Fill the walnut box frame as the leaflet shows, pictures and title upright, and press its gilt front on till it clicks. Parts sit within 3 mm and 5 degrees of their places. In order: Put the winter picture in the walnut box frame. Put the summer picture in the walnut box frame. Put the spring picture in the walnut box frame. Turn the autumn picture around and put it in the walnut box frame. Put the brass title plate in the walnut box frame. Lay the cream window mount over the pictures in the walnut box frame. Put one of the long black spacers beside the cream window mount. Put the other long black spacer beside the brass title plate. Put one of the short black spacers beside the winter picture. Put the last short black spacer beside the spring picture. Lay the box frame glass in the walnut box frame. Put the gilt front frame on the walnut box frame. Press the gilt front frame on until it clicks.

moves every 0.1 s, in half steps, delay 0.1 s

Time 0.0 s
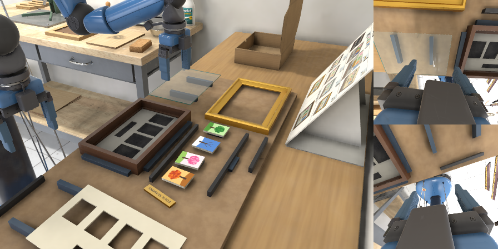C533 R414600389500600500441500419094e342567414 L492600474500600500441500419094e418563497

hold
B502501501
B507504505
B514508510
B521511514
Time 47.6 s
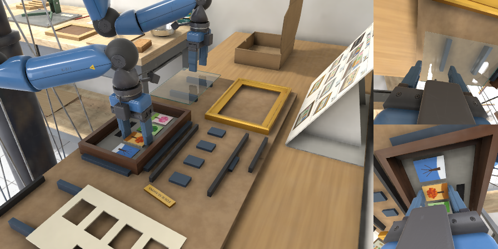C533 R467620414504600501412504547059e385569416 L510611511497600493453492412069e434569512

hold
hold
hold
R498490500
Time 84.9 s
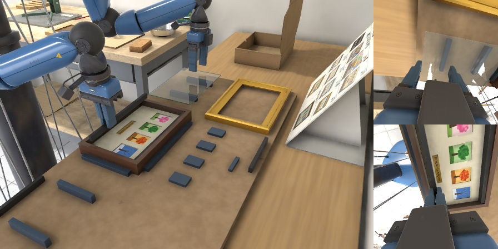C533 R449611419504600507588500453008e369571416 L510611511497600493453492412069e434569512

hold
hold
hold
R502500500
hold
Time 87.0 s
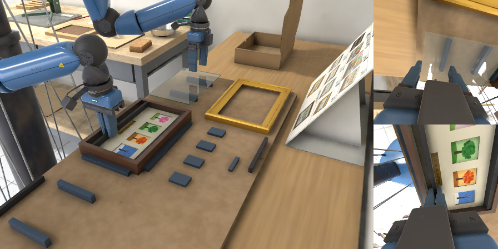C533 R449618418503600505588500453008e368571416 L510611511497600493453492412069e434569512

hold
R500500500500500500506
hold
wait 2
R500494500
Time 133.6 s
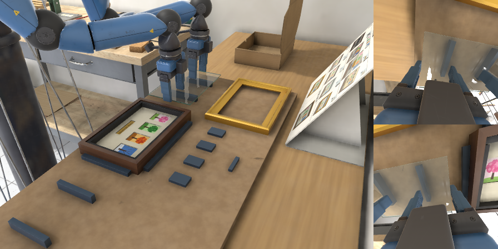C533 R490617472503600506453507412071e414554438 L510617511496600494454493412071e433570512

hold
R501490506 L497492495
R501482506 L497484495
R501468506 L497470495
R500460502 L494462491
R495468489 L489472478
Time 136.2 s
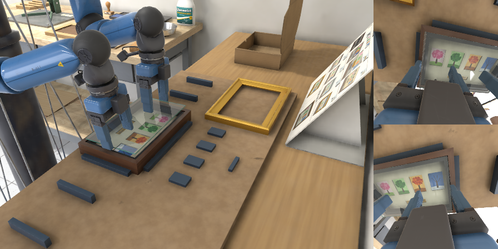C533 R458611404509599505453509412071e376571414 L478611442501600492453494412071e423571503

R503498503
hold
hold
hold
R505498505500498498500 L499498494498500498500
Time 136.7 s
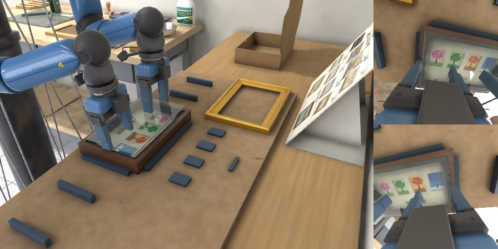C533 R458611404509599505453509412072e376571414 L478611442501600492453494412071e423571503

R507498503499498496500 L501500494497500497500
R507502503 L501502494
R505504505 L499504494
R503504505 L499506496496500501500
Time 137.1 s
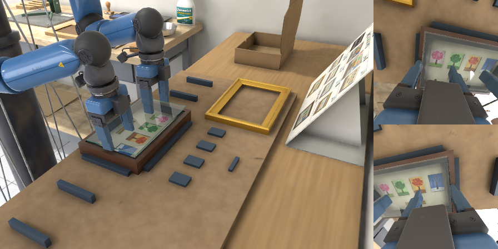C533 R458612404510599504454508412072e376571414 L479611442503600492453494412071e423571503

R503504505 L499504496
R499502504 L495500495
R495498503 L492498493
L492498493
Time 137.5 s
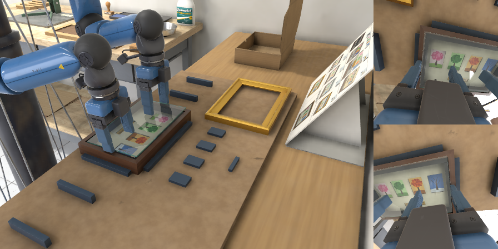C533 R458613404510599504454508412071e375571415 L478613442503600491453493412071e422571503

R499498504 L494498493
R501498504500500498500 L497500495
L499502496496500501500
R503498503 L500502498
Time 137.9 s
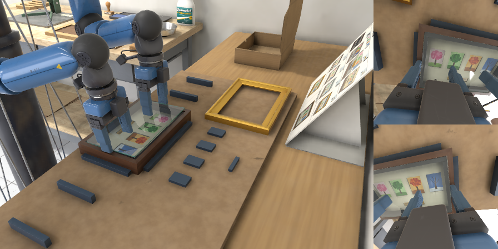C533 R457613403510599503454507412071e374571415 L478613442503600491453493412071e422571504

R502498502 L500498500
R500498500
L500498500
R500498498
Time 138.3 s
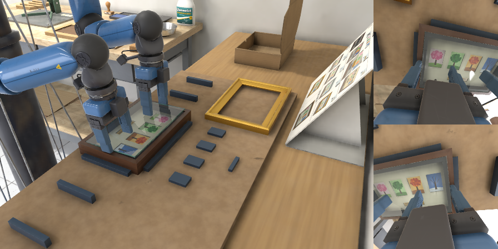C533 R457613403510599504454508412071e374571415 L478613442502599490453492412070e422571504

R500498498500500500507 L502498502500500500508
hold
R500500498 L500500502
L500500502
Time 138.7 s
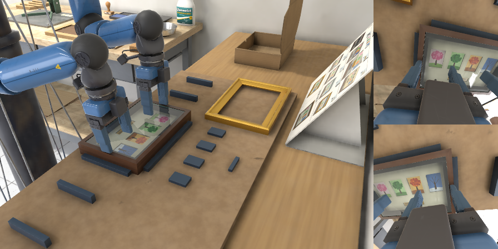C533 R457613403510599504454508412077e374571415 L478613442502599490453492412071e422571504

hold
hold
hold
R498492500 L500494500500500500463
R498486498 L503488503
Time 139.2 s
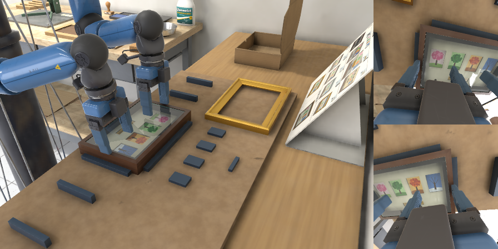C533 R457613403510599504454508412077e374571415 L478613442502599490453492412078e422571504

R496480491498500500500 L521486512
R492476481495500503500 L542490524
R488474472491500504500 L568496538502498498500
R484472467491500504463 L586500549
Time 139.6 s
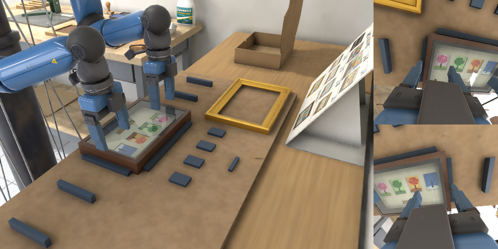C533 R456608400509600501454505411077e375571414 L485611446502599490453492412059e424571503

R486480472493500504500 L594500553503500497500
R492488483 L594500555
R496494493 L596500555503500497500
R500498498498500500500 L596500555503500495500
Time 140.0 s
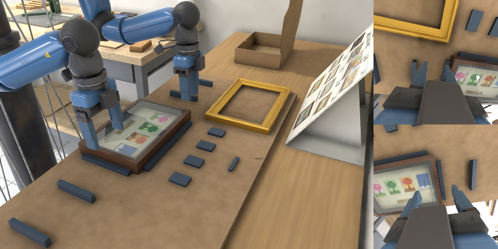C533 R453605395507600497454501411073e375571414 L505611457504600491454494412041e433569501

R500500500 L594500555503500495500
L594498555503500497500
L596498555505500497500
L596500553
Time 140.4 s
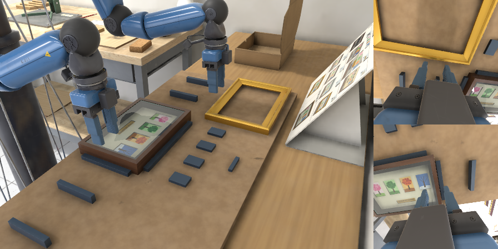C533 R453604395507600496454500411040e375571414 L526611469506600493453497412041e447565500

L596500553503500497500
L596498555503500495500
L596498555503500495500
L594498553
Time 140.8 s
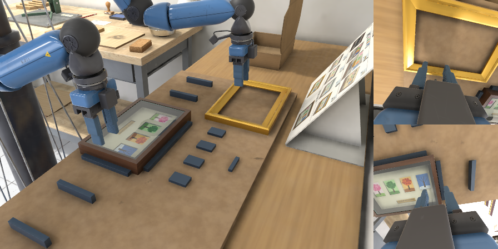C533 R453605395507600496454500411040e375571414 L548611481508600496453500412041e463557501

L586500549503500497500
L573502541
L546510525
L518514508502498498500
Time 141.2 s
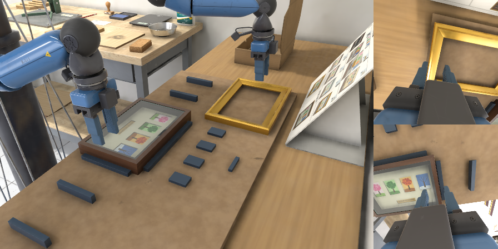C533 R453605395507600496454500411040e375571414 L565612491508600497453502412041e480543503

L502512500
L500508498500500498500
hold
hold
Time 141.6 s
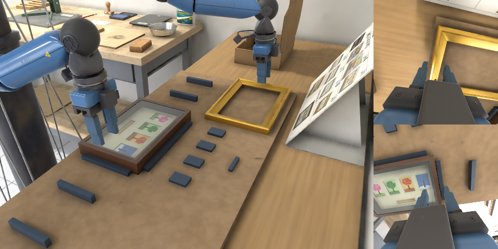C533 R453604395507600496454500411040e375571414 L566614492509600498454502411041e483540503

hold
hold
hold
L498504498
L496512499502500500500
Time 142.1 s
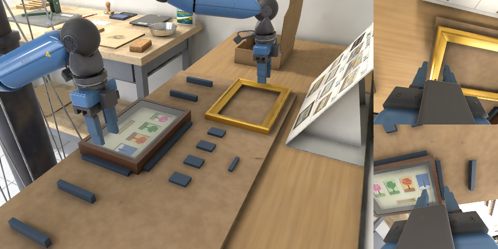C533 R453605395507600496454500411040e375571414 L566614492509600498454502411041e483540503

L496522499
L498530498
L500524500
L502514500
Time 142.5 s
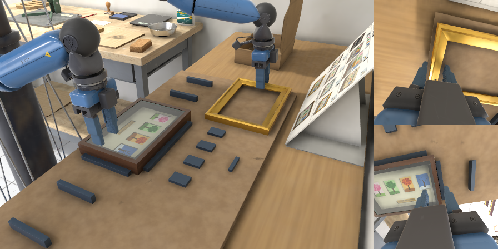C533 R453604395507600496454500411040e375571414 L566620491509600498454503411041e484539503

hold
hold
L498498500
L498500500500500500468
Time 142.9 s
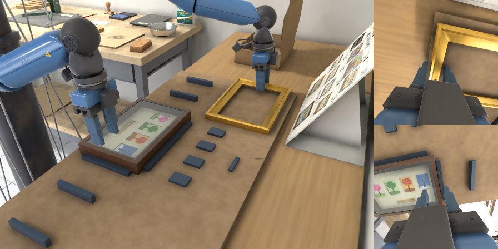C533 R453605395507600496454500411040e375571414 L566621491510600498454503411041e485537502

hold
hold
L500498500
hold
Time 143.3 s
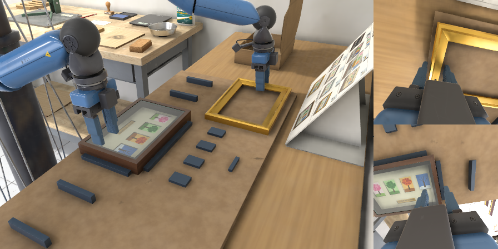C533 R453605395507600496454500411040e375571414 L566621491509600498454503411034e485537502

hold
hold
hold
L500490500
L500478500
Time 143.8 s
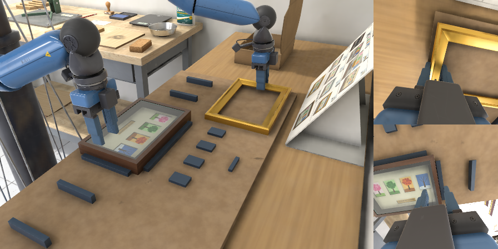C533 R453605395507600496454500411040e375571414 L566621491509600498454503411027e485537502

L500458500
L496446499
L487456495
L473476488
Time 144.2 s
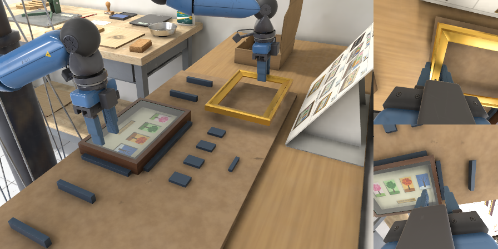C533 R453605395507600496454500411040e375571414 L565612491510600499454503411027e482541503

L447492475498500500500
L424498463
L408500455
L401500452498500500500
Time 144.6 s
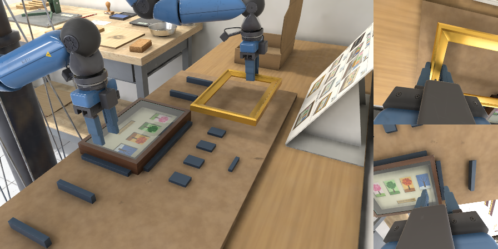C533 R453605395507600496454500411040e375571414 L552610485510599498454503411027e470552502

L399500452
L399500452
L401502452497500503500
L401502452
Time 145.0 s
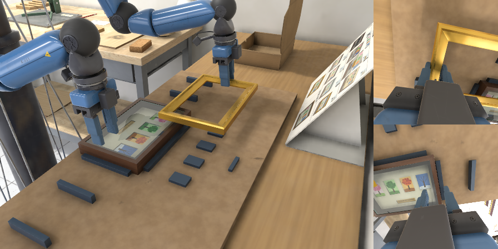C533 R453604395507600496454500411040e375571414 L530610475511599497454503411027e451563501

L401500452
L401500452498502500500
L399502452496502501500
L401502452
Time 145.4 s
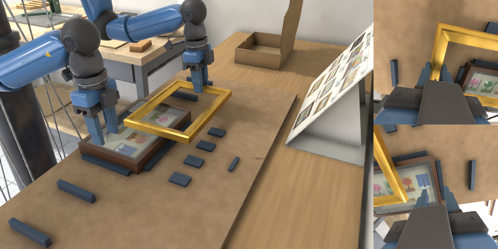C533 R453605395507600496454500411040e375571414 L509610464510599496453501412027e435569502

L404500453
L406500455497500503500
L422502462
L443502472
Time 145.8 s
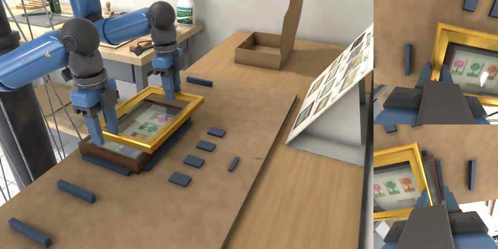C533 R453604395507600496454500411040e375571414 L488610455510599495453500412027e422571506

L468504483
hold
L498502498
hold
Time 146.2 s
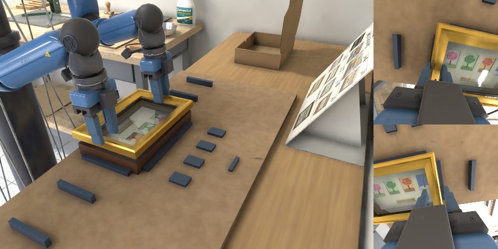C533 R453604395507600496454500411040e375571414 L482611452509599494453499412027e419571508

hold
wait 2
L500498500496500499500
L502500500
L500504500498500498500
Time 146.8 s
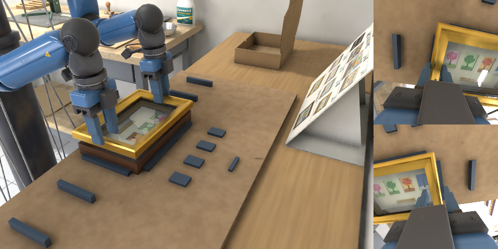C533 R453605395507600496454500411040e375571414 L482611452510599493453499412027e419571508

L500508498498500498500
R498500500500500502500 L500508498
R498504500 L500506500
R498508500503500503500 L501502496
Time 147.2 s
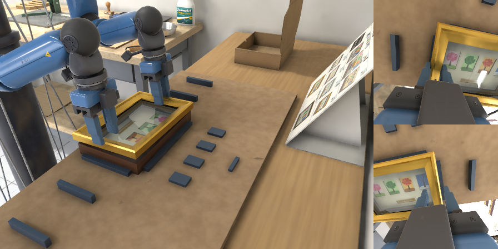C533 R453605395507600496454500411040e375571414 L482612452511599492453498412027e418571509

R498512500504500507500 L502500491
R498512500504500507500 L503500493500500502500
R498512500503500505500 L502502498
R498510500503500505500 L500504498500500502500
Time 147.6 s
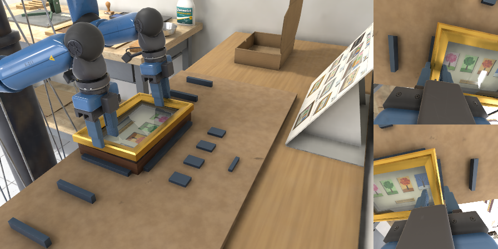C533 R453607395502600498454500411040e377571413 L482613451510599493453498412027e419571508

hold
R500502500 L500502500500500500500
L498502502
hold
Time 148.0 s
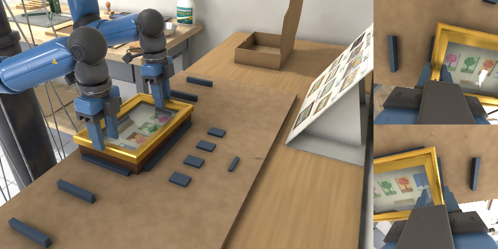C533 R453608395500600500454500411040e378570413 L482614451509599494453499412027e419571507

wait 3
L500500500
hold
hold
R502484500496500493500 L500498500
R504472499493500487500 L500494500
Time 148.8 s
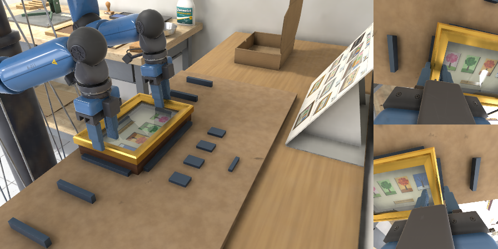C533 R452608395500600500454500411040e378570413 L482614451509599494453499412027e419571507

R502480500494500491500 L500488500
R500492500497500497500 L498484500
R500498500500500498500 L498486502
L500492502502500500500
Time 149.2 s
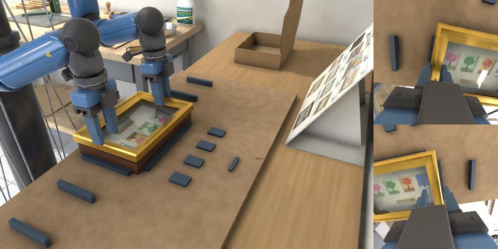C533 R453604395506600496454499411040e375571414 L482612451510599494453499412027e419571507

L499496504
L499498504500500498500
L499500504500500498500
hold
